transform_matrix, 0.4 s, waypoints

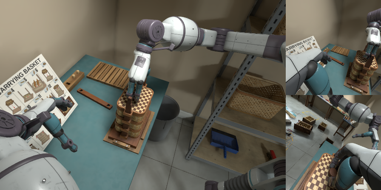R 599 -130 229, 1 -1 -100, 6 100 -1, 24, tips 20 36 153, 34 82 155, 8 80 154. L 742 133 256, -47 -35 -81, -61 80 0, 119, tips 21 26 145, 30 -142 146, 5 -143 148. Base. Camera 487 456 795, 10 -71 -69, -95 -28 15
right matrix: -0.998 0.061 0.007 0.599 0.061 0.998 -0.006 -0.130 -0.008 -0.006 -1.000 0.229; gripper: 0.024; thumb: 0.020 0.036 0.153; index: 0.034 0.082 0.155; middle: 0.008 0.080 0.154
left matrix: -0.644 -0.606 -0.466 0.742 -0.493 0.795 -0.353 0.133 0.585 0.002 -0.811 0.256; gripper: 0.119; thumb: 0.021 0.026 0.145; index: 0.030 -0.142 0.146; middle: 0.005 -0.143 0.148
base: 0.000 0.000 0.000

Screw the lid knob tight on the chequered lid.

right matrix: -0.751 -0.661 -0.002 0.601 -0.661 0.751 -0.002 -0.127 0.003 0.000 -1.000 0.229; gripper: 0.023; thumb: 0.020 0.038 0.153; middle: 0.008 0.079 0.153
left matrix: -0.644 -0.607 -0.466 0.742 -0.492 0.795 -0.354 0.134 0.586 0.001 -0.810 0.256; thumb: 0.022 0.026 0.145; middle: 0.006 -0.142 0.148
